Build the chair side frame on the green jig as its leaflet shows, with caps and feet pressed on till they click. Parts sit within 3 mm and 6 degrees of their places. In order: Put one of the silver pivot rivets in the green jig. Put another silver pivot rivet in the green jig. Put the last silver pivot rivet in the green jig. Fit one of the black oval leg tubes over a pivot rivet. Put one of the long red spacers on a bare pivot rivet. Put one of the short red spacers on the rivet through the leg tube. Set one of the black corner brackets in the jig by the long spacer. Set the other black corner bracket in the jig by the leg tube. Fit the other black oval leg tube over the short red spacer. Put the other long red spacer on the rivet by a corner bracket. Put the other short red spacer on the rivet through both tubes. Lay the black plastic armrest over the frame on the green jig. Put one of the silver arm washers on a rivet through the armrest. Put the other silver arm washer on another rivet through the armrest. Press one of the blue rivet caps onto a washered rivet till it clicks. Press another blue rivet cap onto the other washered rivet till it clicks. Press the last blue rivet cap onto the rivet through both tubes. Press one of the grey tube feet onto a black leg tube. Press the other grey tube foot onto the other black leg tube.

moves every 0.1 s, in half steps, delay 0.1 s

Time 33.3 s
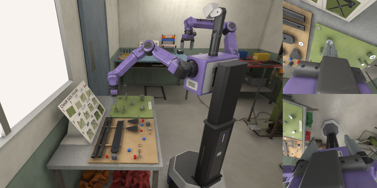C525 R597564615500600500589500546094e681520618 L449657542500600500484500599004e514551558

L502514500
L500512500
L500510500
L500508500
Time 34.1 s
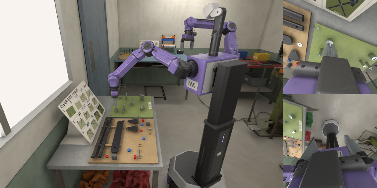C525 R598564614500600500589500546094e681520618 L449659542500600500484500599004e513552557

L500504500
hold
L500500500
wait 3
L500500500500500500513
hold
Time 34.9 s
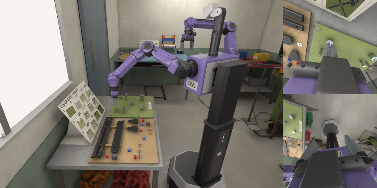C525 R597564614500600500589500546094e681520618 L449659542500600500484500599004e513552557

hold
hold
hold
L500490500
L502476500
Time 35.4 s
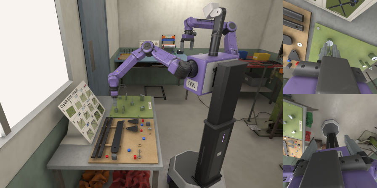C525 R597564614500600500589500546094e681520618 L449659542500600500484500599017e513552557

L508462483
L516454459500500500503
L529462425
L541476397e503458465
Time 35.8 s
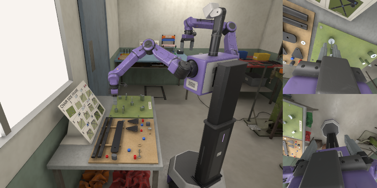C525 R597564615500600500589500546094e681520618 L451653537500600500484500599020e515546556

L550490375e494466456
L553498367e489472451
L554502362e486476444
L554506362e483480438
